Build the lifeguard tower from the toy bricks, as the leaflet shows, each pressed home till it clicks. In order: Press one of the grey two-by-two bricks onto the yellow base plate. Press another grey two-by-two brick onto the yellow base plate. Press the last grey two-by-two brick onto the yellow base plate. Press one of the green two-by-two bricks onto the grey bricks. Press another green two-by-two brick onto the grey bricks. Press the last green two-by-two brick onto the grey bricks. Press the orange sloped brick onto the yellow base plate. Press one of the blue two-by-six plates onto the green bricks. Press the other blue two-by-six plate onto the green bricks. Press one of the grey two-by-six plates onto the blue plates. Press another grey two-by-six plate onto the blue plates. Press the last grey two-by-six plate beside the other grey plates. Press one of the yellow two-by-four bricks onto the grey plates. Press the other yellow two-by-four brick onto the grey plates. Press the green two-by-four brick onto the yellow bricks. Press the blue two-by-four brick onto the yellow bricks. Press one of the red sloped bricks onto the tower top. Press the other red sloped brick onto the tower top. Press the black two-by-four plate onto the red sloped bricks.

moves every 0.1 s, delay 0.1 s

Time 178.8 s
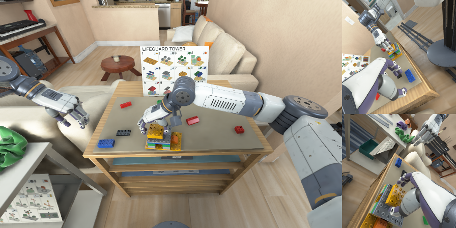C545 R484605331500600502400500508071t515504624i524590625m506590625r490542561l478540555e587566314 L412590327500600500400500500043t515482624i524424626m507424625r490459566l479460559e362560257 E500545

R479496502r500500502
R476499502499500500500m500500501r500500502e477495508
R477502502l501500501
R485504501499501501500
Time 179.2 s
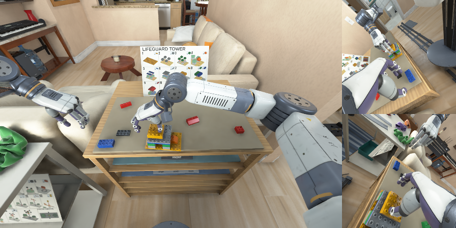C545 R476603332500600500400500508071t515504624i524589625m506590625r490541565l478540558e580564317 L412590327500600500400500500043t515482624i524424626m507424625r490459566l479460559e362560257 E500545

R494507500
R499511500l500499501
R500515500t500501500
R501521500
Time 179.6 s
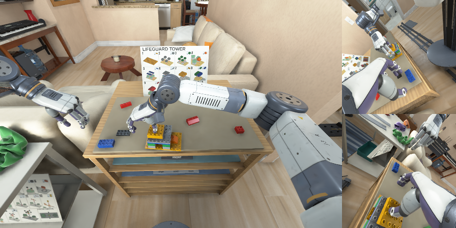C545 R472605332499600500400499509072t515503624i524589625m506590626r490541566l478540559e577565318 L412590328500600500400500500043t515482624i524424626m507424625r490459566l479460559e362560257 E500545

R501523501t500503501l501500500
R502523501
R503521502t501505501
R504515502t502506501
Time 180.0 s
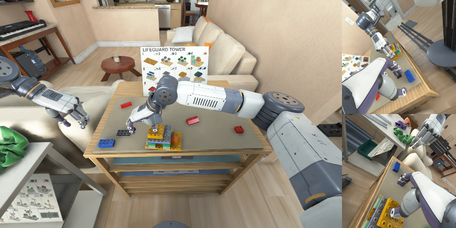C545 R472606333502600500400502509074t514500624i524589625m506590626r490541566l479539559e575565319 L412590328500600500400500500043t515482624i524424626m507424625r490459566l479460559e362560258 E500545

R504507502t502507501
R503499502500499504500t502507501
R502493501t501506501
R500492500t500505501
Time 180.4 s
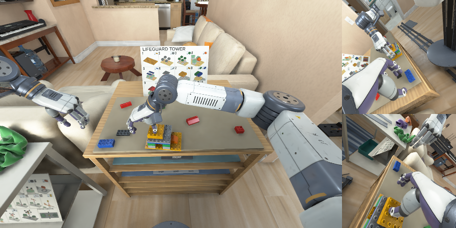C545 R472605332503600499400503508071t516504624i524589625m506590626r490541566l479539559e575564318 L412590327500600500400500500043t515482624i524424626m507424625r490459566l479460559e362560257 E500545

Rt500502500
Rt499498500
Rt499496499
hold
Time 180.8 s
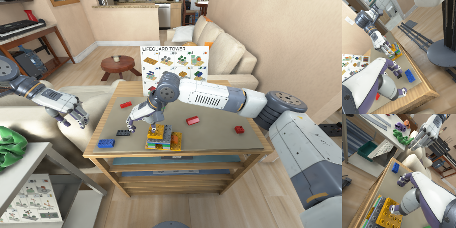C545 R472603332500600500400500508067t516508625i524589625m506590626r490541566l479539559e577565318 L412590328500600500400500500043t515482624i524424626m507424625r490459566l479460559e362560257 E500545

R501499500
R501496500t500499500
R501492504500502500500
R501487509500505500500
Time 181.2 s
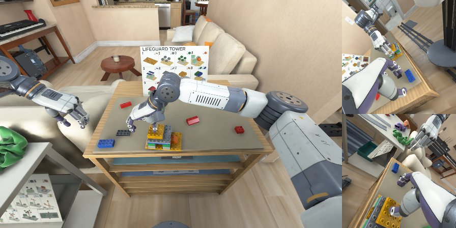C545 R473603332500600500400500508070t515504624i524589625m506590626r490541566l479539559e577564318 L412590327500600500400500500043t515482624i524424626m507424625r490459566l479460559e362560257 E500545

R504487521500511500500t500498500i500502500m500502500
R507491537500519500500e501487501
R510497551500526500500
R511499559500530500500
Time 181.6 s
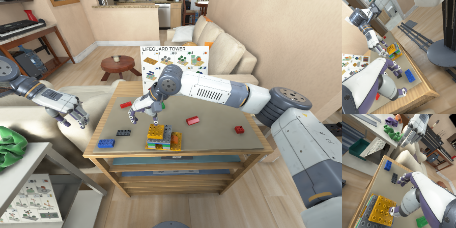C545 R474598341500600500403500523073t515503624i524591625m506591626r490541566l479539559e577561318 L412590327500600500400500500043t515482624i524424626m507424625r490459566l479460559e362560257 E500545

R512503562500531500500
R512508563500532500500
R512515563501532500500e482498504
R512523564501533500500
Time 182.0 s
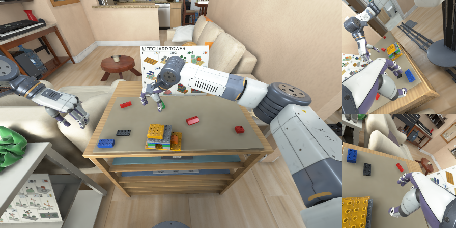C545 R479599365499600499422500562074t515502624i524591625m506592626r490541566l479539559e574559319 L412589327500600500400500500043t515482624i524424626m507424625r490459566l479460559e362560257 E500545

R511526559501530499500
R509526552501527499500
R507520539501520500500
R504513523501512500500
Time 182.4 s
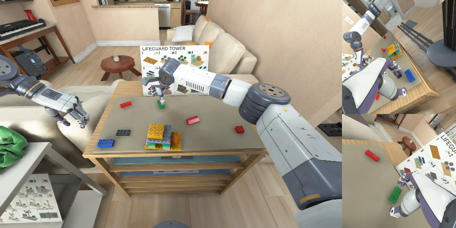C545 R483608389500600499454501589074t515502624i524591625m506592626r490541566l479539559e563560320 L412589327500600500400500500043t515482624i524424626m507424625r490459566l479460559e362560257 E500545

R502506510501506500500
hold
hold
R500501500
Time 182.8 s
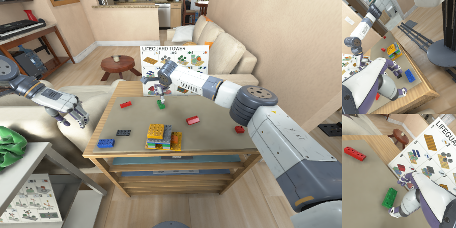C545 R485611396499600499465500594074t515502624i524591625m506592626r490541566l479539559e558562320 L412589327500600500400500500043t515482624i524424626m507424625r490459566l479460559e362560257 E500545

hold
hold
hold
R500507500
R500513500500500499500
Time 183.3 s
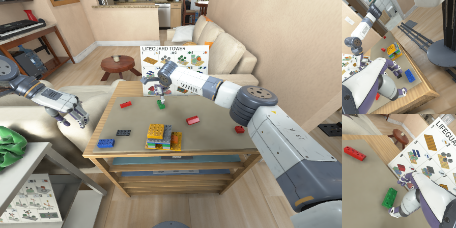C545 R485612396499600500465500594074t515502624i524591625m506592626r490541566l479539559e558562320 L412589327500600500400500500043t515482624i524424626m507424625r490459566l479460559e362560257 E500545

R500519499
R500520499t500506500i500494500m500495500e499506499
R500519499
R500514500i500494500
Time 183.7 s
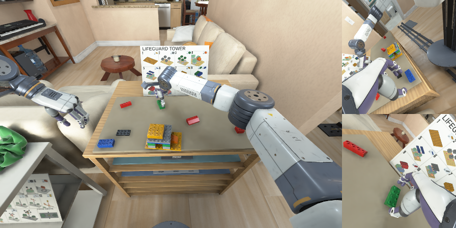C545 R485619396500600500465500594073t515503624i524590625m506591626r490541566l479539559e558565320 L412590327500600500400500500043t515482624i524424626m507424625r490460566l479460559e362560257 E500545

R500509500t500505500i500494500m500495500
R500505500t500505500i500494500m500495500
Rt500500501i500499500m500495500
Rt500501500i500499500m500499499
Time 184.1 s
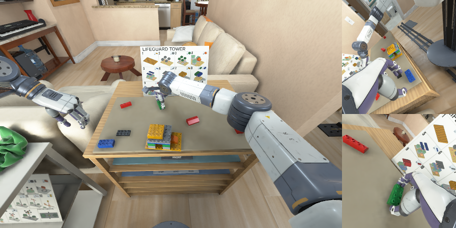C545 R485623396500600500465500594061t515508624i524584625m506585626r490541566l479539559e557567320 L412590327500600500400500500043t515482624i524424626m507424625r490459566l479460559e362560257 E500545

Rt500506500i500497500m500498499r500500499l500500499
R500501500t501509499i500496500m500498499r500500497l500500497
Rm500497500
Ri500496500r500500497
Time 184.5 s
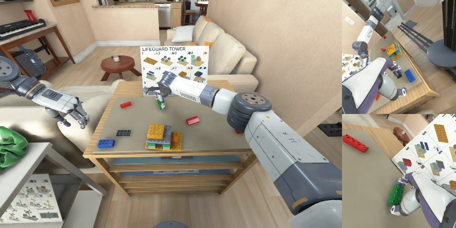C545 R485623396500600500465500594060t515509624i524584625m506584625r490541564l479539558e557567320 L412590327500600500400500500043t515482624i524424626m507424625r490459566l479460559e362560257 E500545

Rr500500497l501501498
Rl501501498
hold
R500498500r500500497l500500498
R500495500
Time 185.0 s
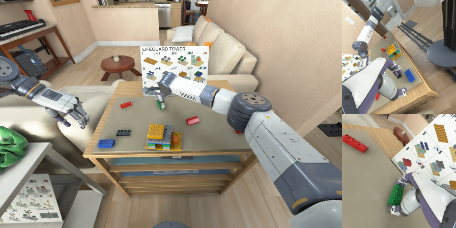C545 R485623396500600500465500594060t515509624i524584625m506584625r490541561l479540555e557567320 L412590327500600500400500500043t515482624i524424626m507424625r490460566l479460559e362560257 E500545

R500484496
R499471490500502500500r500501499l500501499
R498461477501505500500
R496456460500508500500e520473501
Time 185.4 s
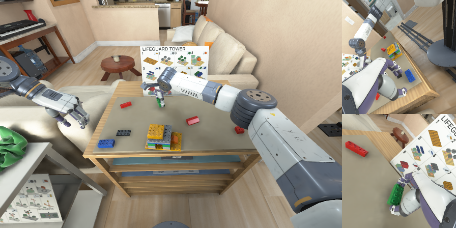C545 R485615393500600500467500594060t515509624i524584625m506584625r490541558l478541553e559564320 L412590327500600500400500500043t515482624i524424626m507424625r490459566l479460559e362560257 E500545

R496459446500511500500t500507500r500501499
R495467437500513500500
R495480434500514500500
R495491434499514500500e500492500
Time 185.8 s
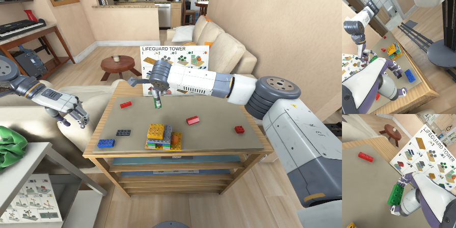C545 R483600371500600501482499598060t515509624i524584625m506584625r490542558l478541553e567555320 L412589328500600500400500500043t515482624i524424626m507424625r490459566l479460559e362560257 E500545

R494498435499514500500e492495501
R494500437499513499500e487497502
R495502445499511499500e484499502 Le500501500
R497503459499509500500e485499501
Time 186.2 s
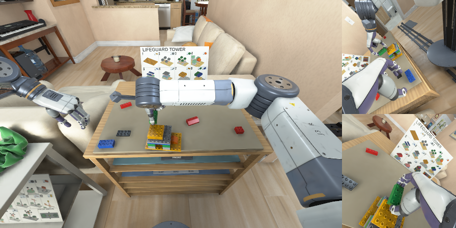C545 R481599345499600502501498600060t515509624i524584625m506584625r490542558l478541553e565554320 L412591327500600500400500500043t515482624i524424626m507424625r490459566l479460559e362561257 E500545

R498506474499506500500e490504501
R499507489
R499509496
R500508499
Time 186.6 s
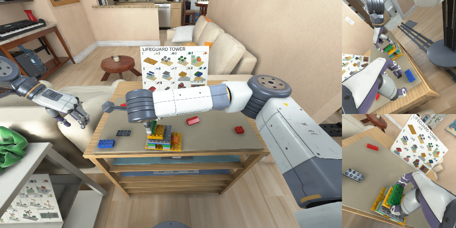C545 R480601335499600501508499600060t515509624i524584625m506584625r490542558l478541553e562554321 L412590327500600500400500500043t515482624i524424626m507424625r490459566l479460559e362561257 E500545

hold
hold
hold
R499500500500500499500
R498501500500500498500
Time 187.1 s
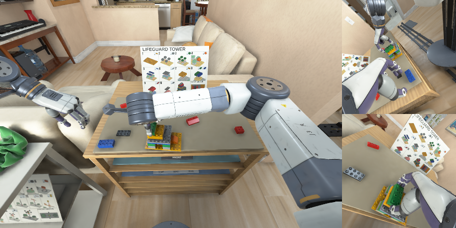C545 R480602335500600501508499600060t515509624i524584625m506584625r490542558l478541553e561555321 L412590327500600500400500500043t515482624i524424626m507424625r490459566l479460559e362561257 E500545

hold
R500502500
R500502500
R500503500
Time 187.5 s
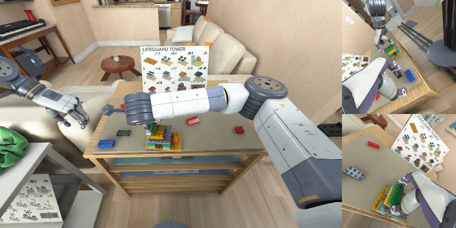C545 R480603335501600501508499600060t515509624i524584625m506584625r490542558l478541553e560555321 L412590327500600500400500500043t515482624i524424626m507424625r490459566l479460559e362560257 E500545

hold
R500501500
hold
hold
R500504500t502516499i499491500m500493499
